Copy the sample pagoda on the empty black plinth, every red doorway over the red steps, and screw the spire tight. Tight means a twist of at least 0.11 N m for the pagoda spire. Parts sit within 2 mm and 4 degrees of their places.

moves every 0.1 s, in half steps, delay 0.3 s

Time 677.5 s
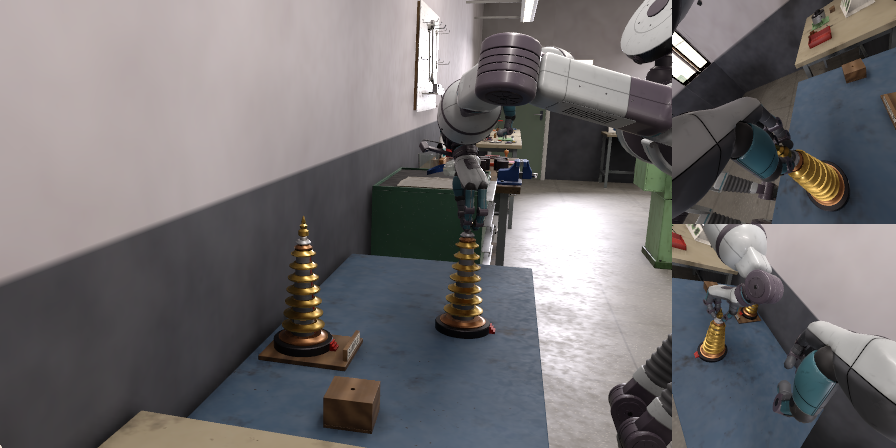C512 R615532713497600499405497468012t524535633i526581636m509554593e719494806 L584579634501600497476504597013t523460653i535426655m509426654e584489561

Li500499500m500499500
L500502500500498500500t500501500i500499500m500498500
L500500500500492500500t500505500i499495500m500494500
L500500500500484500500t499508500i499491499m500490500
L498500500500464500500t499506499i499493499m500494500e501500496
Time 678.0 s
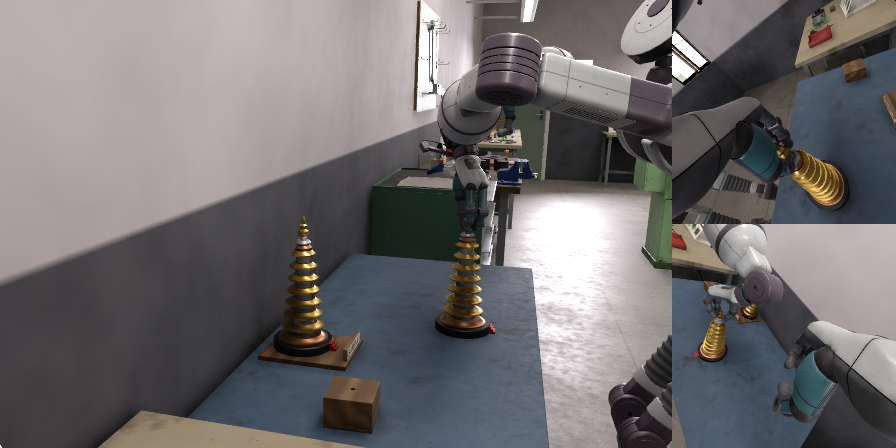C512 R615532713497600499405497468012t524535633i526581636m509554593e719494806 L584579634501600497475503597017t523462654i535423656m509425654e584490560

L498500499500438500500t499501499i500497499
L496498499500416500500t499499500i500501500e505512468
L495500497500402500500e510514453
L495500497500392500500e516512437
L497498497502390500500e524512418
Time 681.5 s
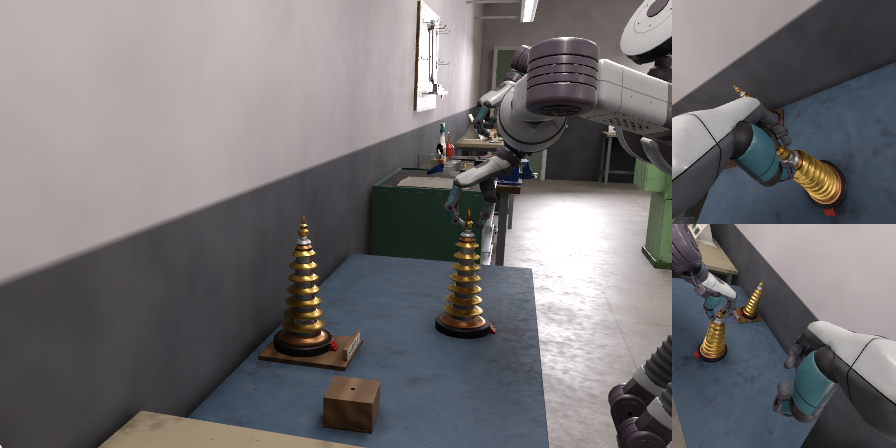C512 R615532713497600499405497468012t524535633i526581636m509554593e719494806 L585578634496600500600503506030t521468653i534417655m509417654e597494525

L500500500500502500500t500494500i500505500m500505500
Li500505500
L500500500t500495500i500506500m500505500
L500500500500502500500t500495500i500501500m500499500
L500500500500504500500t500495500m500499500
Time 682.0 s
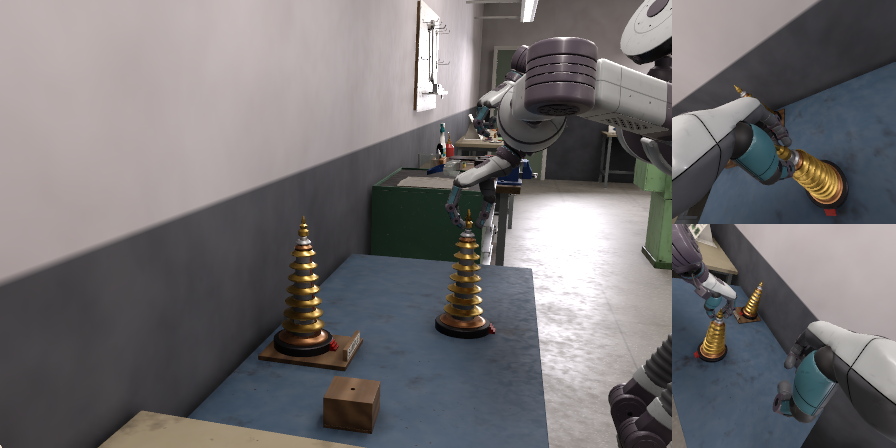C512 R615532713497600499405497468012t524535633i526581636m509554593e719495806 L585578634496600500600504505023t522464654i534420655m509420654e597493525

L502500500500510500500t500495500
L500500500500520500500t500495498i499506499m500504499
L500500498500540500500t501490497i499509498m500507498e533508449
L499500496502562500500t501488495i498510497m499508497
L499500494501576498500t501486495e569516406
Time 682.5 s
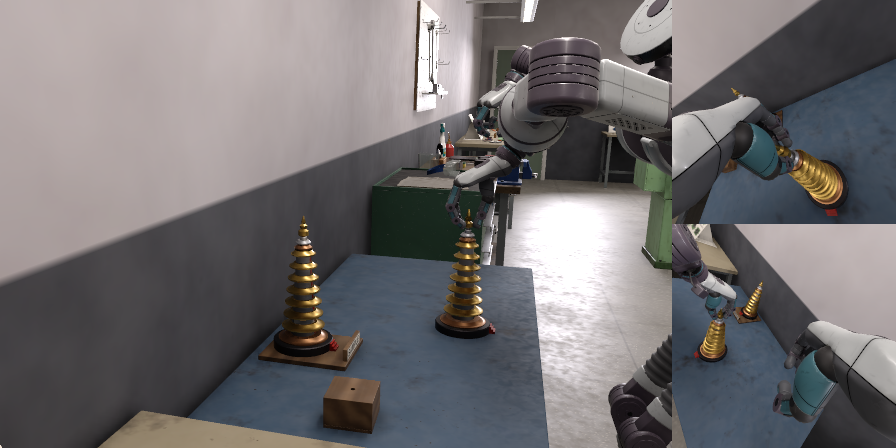C512 R615532713497600499405496468012t524535633i526581636m509554593e719495806 L585578634496600500600504497016t522458654i534422655m509420655e599494522

L499500494501582498500t501484494m500507497
L499500496502582500500t501482494i499509497m500508497e561516428
L497500497504576499500i499510497
Re500498500 L497500497503568497500e536496467
L498500499503562497500
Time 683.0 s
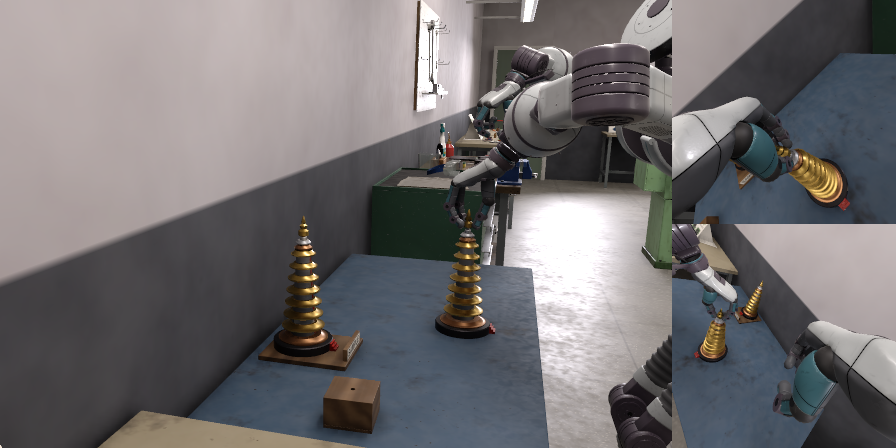C512 R615532713497600499405496468012t524535633i526581636m509554593e719495806 L585578633497600500581502442014t522458653i534424654m509423654e611497506

L498500499501558498500
L498500499501556498500
L498500500501556498500e490520502
L498500500501556498500
L498500500501560498500
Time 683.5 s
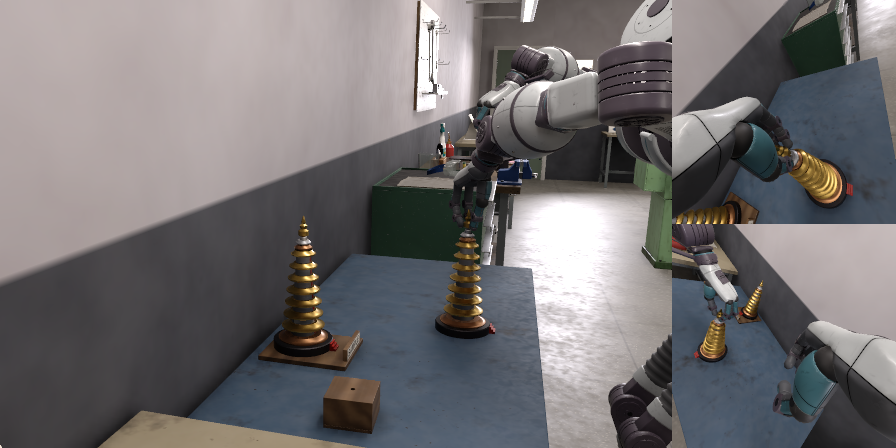C512 R615532713497600499405496468012t524535633i526581636m509554593e719494806 L584578633498600503530503405013t522458653i534425654m509423654e618496499

L498500500501566498500
L499500502500574498500
L499500502500582498500e448516551
L499500502500590498500
L499500504500598498500e430506588
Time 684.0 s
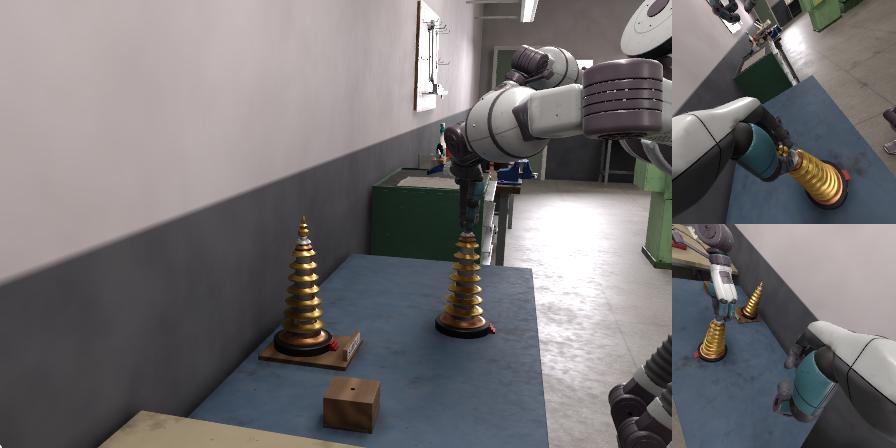C512 R615532713497600499405497468012t524535633i526581636m509554593e719494806 L584578633500600504473503404013t522458653i534425654m509423654e612504504

L499500504498606499500
L501500506498608499500e429500609
L501500506496608499500e437496607
L501500506496608499500e444482612
L503500505496610499500e453476607
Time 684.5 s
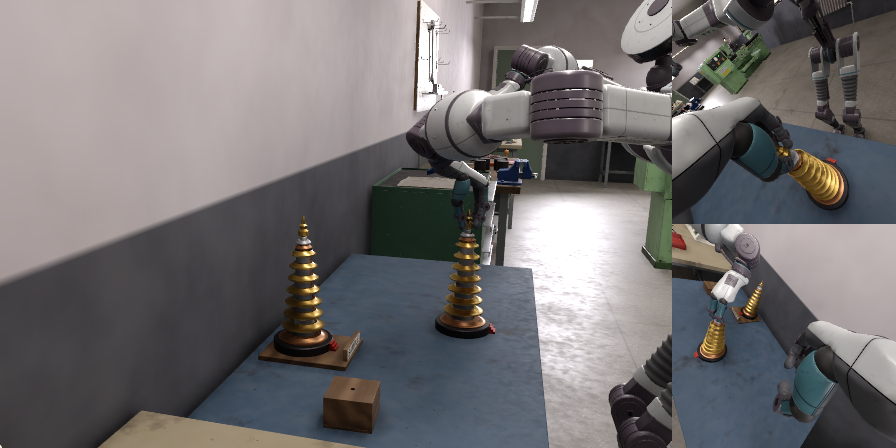C512 R615532713497600499405497468012t524535633i526581636m509554593e719494806 L583578633502600503412504453013t522458653i534425654m509423654e599506519

L505500505496610501500e463478597
L505500505497608503500e473472586
L505498505496608501500e483438586
L505498503496600501500t499481494e490436574
L507498503497588503500e500432553
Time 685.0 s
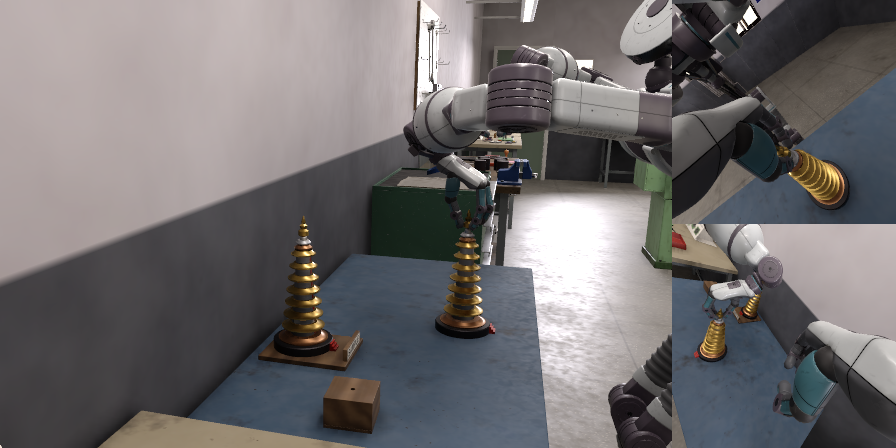C512 R615532713497600499405497468012t524535633i526581636m509554593e719494806 L583578634503600500417503556013t523458653i534425654m509424654e585501549

L506498501499566502500e504446536
L504498501499542502500
L504498499498522500500
hold
hold
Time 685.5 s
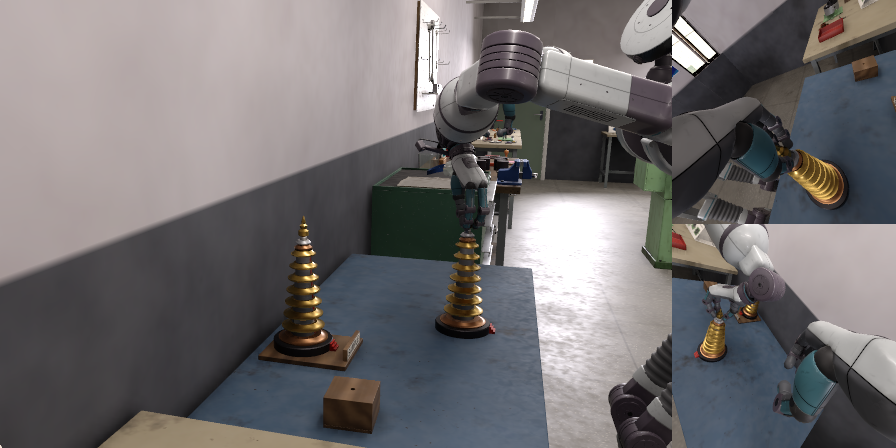C512 R615532713497600499405497468012t524535633i526581636m509554593e719494806 L584578635502600497472503596013t523458653i534425654m509423654e585487561

hold
Lt499485495i498508498m500506498
L504498499500498502500t499494498i499503499m500503499
Lt500501500i500500499m500499500
L502500500498498500500i500499500
L502500500498498500500m500499500
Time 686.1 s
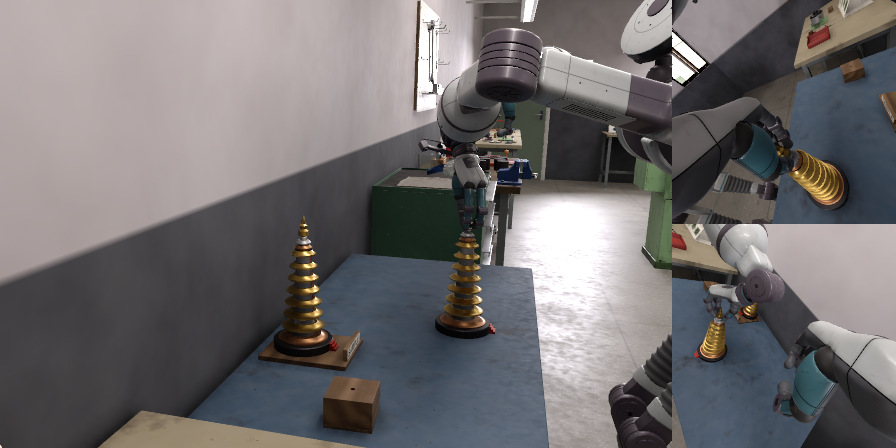C512 R615532713497600499405497468012t524535633i526581636m509554593e719494806 L584578635501600497476503597014t523458653i534424655m509423654e584487561

L502500500500496500500t499500500i500499500m500499500
L500500500500488500500t500502500i500498500m500498500e501494498
L500500498500478500500t499507500i500494500m500494500
L500498498499454502500t499508500i499493500m500495500
L498500499500430500500t499505500i499496500m500497500e502512475
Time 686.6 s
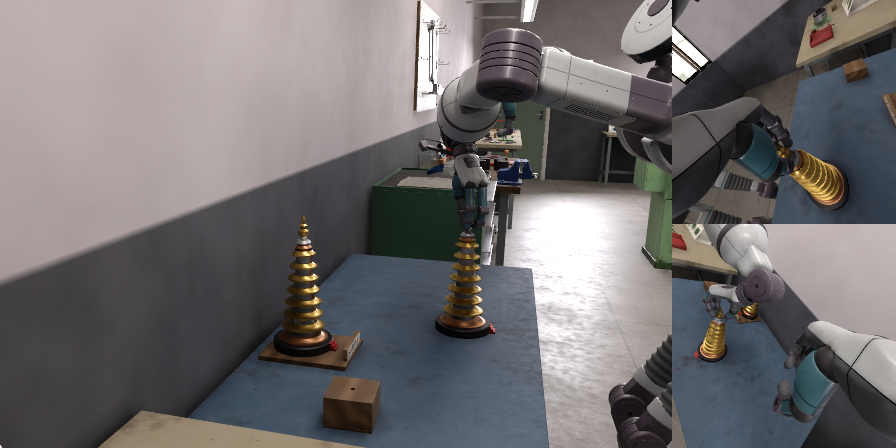C512 R615532713497600499405497468012t524535633i526581636m509554593e719494806 L584578635502600497471503596019t523461653i535422655m509421654e585487561

L498502499500408500500
L497502497500396500500i500501500e512514444
L497500495500390500500e519512430
L499498494502390500500e527510414
L501500496502390500500e535508404
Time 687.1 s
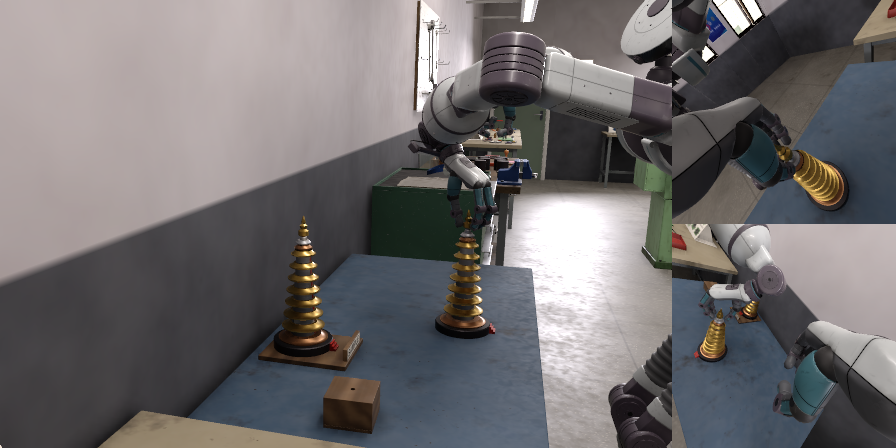C512 R615532713497600499405496468012t524535633i526581636m509554593e719494806 L584578634502600497424503565031t522468653i534416655m509416654e585489557

L501502496501390498500
L499498496502390500500
L501498496502390500500
L503498495504392501500
L503498495504394501500
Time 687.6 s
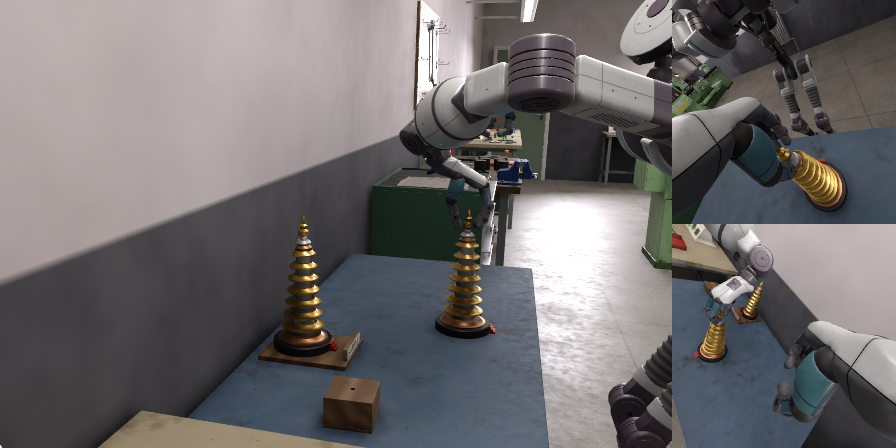C512 R615532713497600499405496468012t524535633i526581636m509554593e719495806 L584578634503600500408502461031t522468653i534417655m509416654e595493530

L503498497502402501500e569486418
L502498500502412501500
L502498501503424503500e550486449
L504500501502434501500
L502500500502442501500
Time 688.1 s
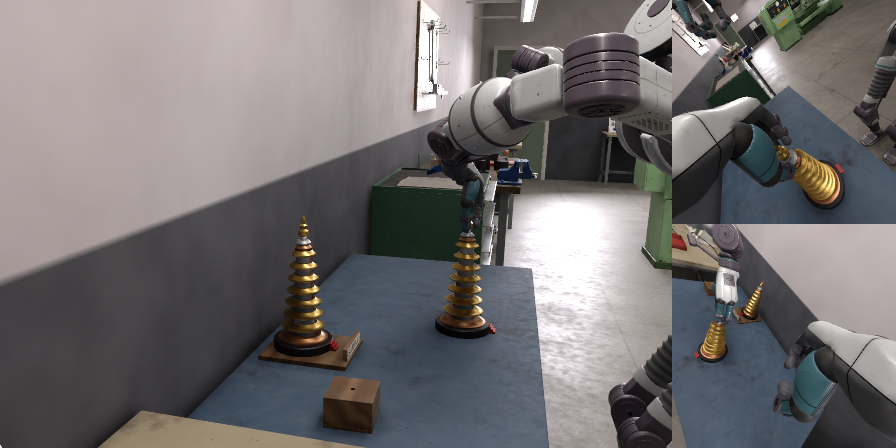C512 R615531713497600499405496468012t524535633i526581636m509554593e719495806 L584578633502600501467502406031t522468653i534417655m509416654e608493510

L502500500502448501500
L502498501501452504500e515488492
L502498501500454502500e510520483
L502500500500450502500e506546480
L500498500500446502500e499552486
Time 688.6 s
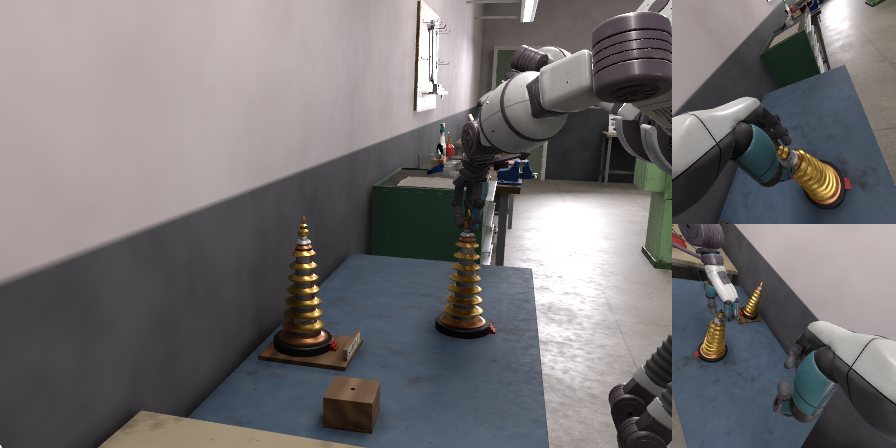C512 R615532713497600499405497468012t524535633i526581636m509554593e719494806 L584578633500600503523503403031t522468653i534417655m509416654e617486503

L500500500499440502500e488546494
Re500500500 L500498502499432502500e476540512
L501496504499426504500
L501498504499418504500
L501500504499416502500e432486577
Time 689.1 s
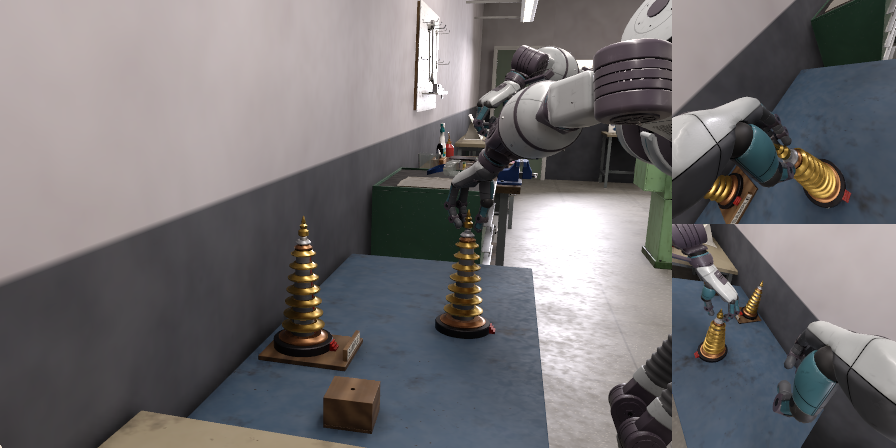C512 R615532713497600499405497468012t524535633i526581636m509554593e719494806 L585578633499600502567502425031t522468653i534417655m509416654e617496500

L501500504499420502500
L499498502497434503500e439478590
L500500502496454501500
L500500502496472501500
L502500500
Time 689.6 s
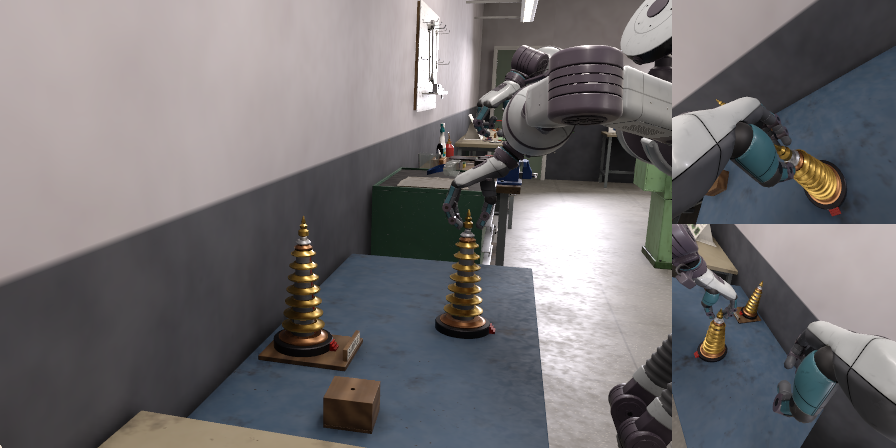C512 R615532713497600499405497468012t524535633i526581636m509554593e719494806 L585578633497600502599503488031t522468653i534417655m509416654e604497514

hold
hold
hold
Lt500497500i500503500m500502500
Lt500495500i500505500m500504500
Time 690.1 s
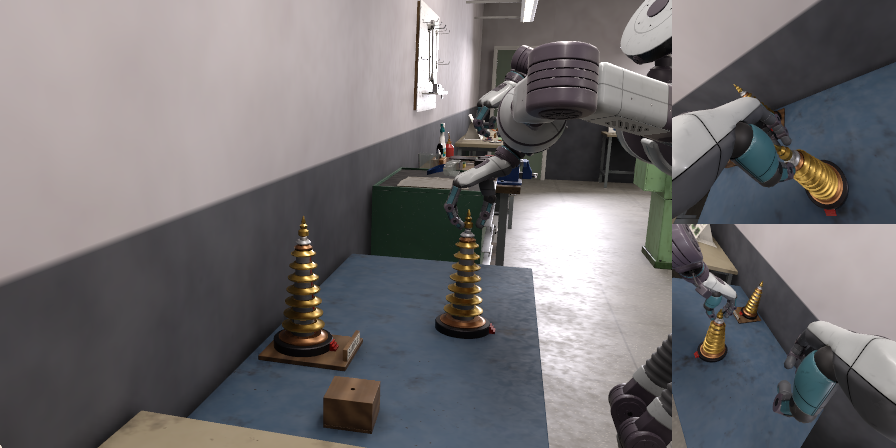C512 R615532713497600499405497468012t524535633i526581636m509554593e719494806 L585578633497600500600503505031t522468653i534417655m509416654e598495524

Lt500495500i500505500
L500500500500502500500t500496500i500506500m500504500
Lt500496500i500506500m500504500
L500502500500504500500t500496500i499500500m500504501
L502502500500510500500t500499500i499499499m500504500
L501500498500520500500t500501500m500505500
